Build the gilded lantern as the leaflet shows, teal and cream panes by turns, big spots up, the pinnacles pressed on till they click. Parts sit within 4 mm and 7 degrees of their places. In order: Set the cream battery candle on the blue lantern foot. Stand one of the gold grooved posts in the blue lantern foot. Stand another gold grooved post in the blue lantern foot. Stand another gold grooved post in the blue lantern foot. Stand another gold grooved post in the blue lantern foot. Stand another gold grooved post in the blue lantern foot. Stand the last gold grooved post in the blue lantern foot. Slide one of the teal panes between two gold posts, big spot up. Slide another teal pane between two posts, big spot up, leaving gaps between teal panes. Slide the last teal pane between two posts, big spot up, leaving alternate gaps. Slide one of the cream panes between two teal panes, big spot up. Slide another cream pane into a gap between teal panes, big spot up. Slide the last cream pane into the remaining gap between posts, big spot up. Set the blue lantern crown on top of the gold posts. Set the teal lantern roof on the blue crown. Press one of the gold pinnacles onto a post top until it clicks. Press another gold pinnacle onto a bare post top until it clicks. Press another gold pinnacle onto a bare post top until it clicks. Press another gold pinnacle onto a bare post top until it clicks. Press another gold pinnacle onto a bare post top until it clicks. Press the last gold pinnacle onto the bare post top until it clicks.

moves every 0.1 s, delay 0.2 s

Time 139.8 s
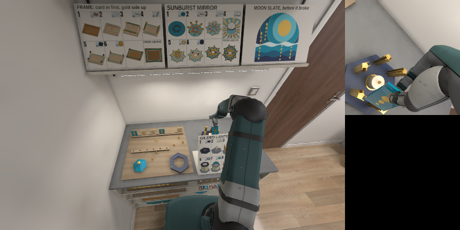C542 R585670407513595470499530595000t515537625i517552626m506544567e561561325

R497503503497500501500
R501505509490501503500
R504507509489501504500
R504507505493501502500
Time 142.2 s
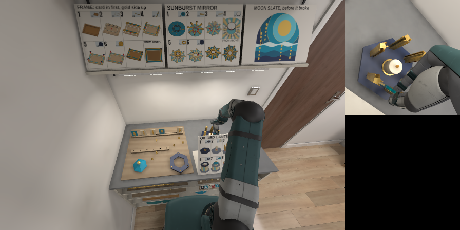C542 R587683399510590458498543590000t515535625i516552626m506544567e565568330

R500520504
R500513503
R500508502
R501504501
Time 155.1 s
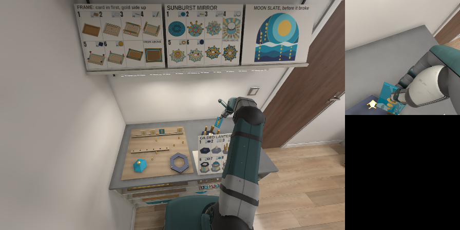C542 R601667427460591502577533555000t515540625i516555626m507544566e571574332

R501502499499503501500
R502505499498505502500
R502506500498505503500
R502505501498505503500
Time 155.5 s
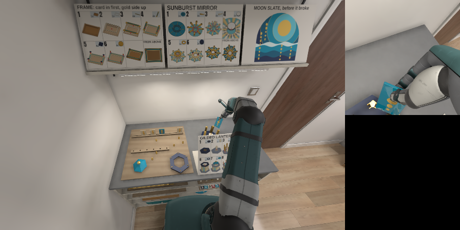C542 R601667427458591502578534552000t515540625i516555626m507544566e572575333

R501504500
R501504500
R500504500
R500505500
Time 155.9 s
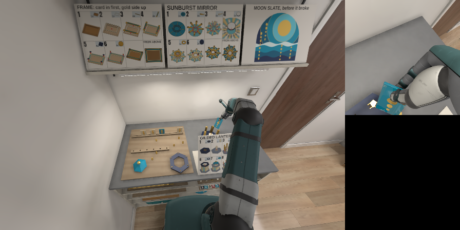C542 R602670427456590502580538547000t515540625i516555626m507544566e572578333

R499504502
R497502503501499500500
R496501497506499497500
R496500491511500495500
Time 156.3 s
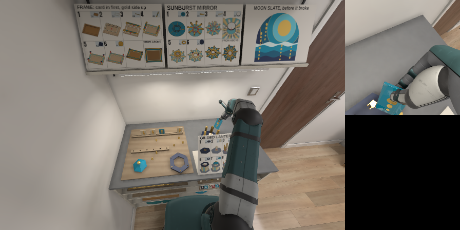C542 R602671427456590502580538547000t515540625i516555626m507544566e572579334

R497501490509500496500
R499504494
R498505496
R494503495500501501500t503507498
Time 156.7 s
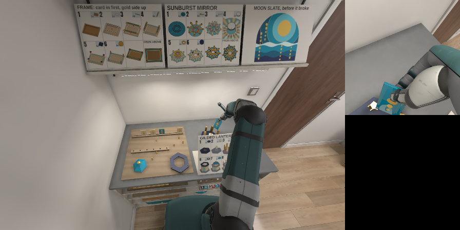C542 R600672425460591512581528552000t515540625i516555626m507544566e571572331

R490501492
R488502491499500501500
R490504492
R493504494499500501500
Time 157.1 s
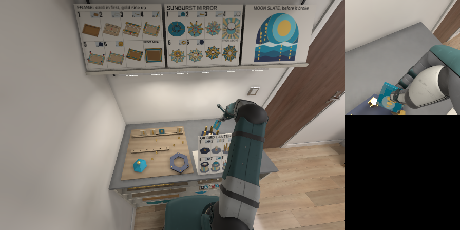C542 R598673423460591513581529551000t515540625i516554626m507544566e569569330

R496502496
hold
hold
hold
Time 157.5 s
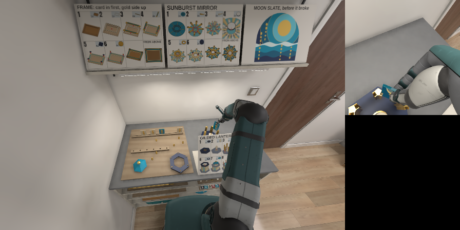C542 R595674420459590512581530551000t515539625i516554626m507544566e569568329

R500506500
R500513500
R501519500
R502523500
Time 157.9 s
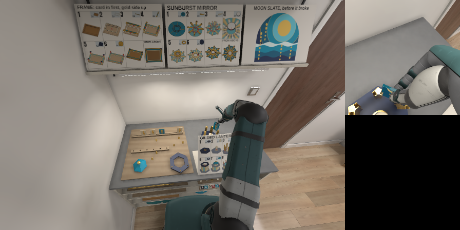C542 R595677420459590512581530551000t515539625i516554626m507544566e569570330

R502525500
R502526501500500500500
R503523502
R503519502
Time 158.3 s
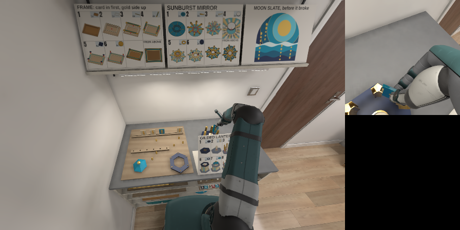C542 R596687420459591512581530551000t515539625i516554626m507544566e571576333

R502513501
R501508500501500500500
hold
R500501500
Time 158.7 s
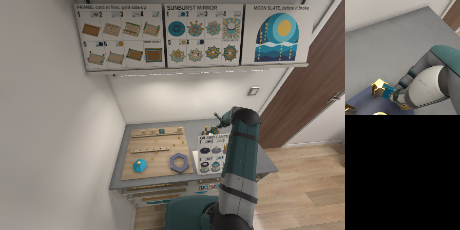C542 R597693421459591512581529551000t515539625i516554626m507544566e572580335

hold
hold
hold
Rt502507498i501495498
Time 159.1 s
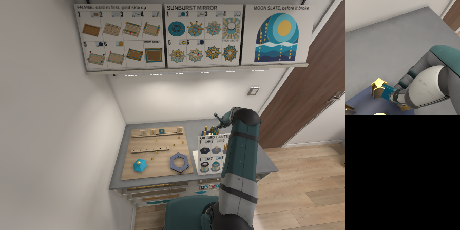C542 R597693421460591512581529551000t515539625i516554626m507544566e572580335

Rt500502499i500498499
Rt500499500i500501500
Rt500497500i499503500
Rt500495500i499505500
Rt501490499i499512499m500500502
Rt500493499i499509499
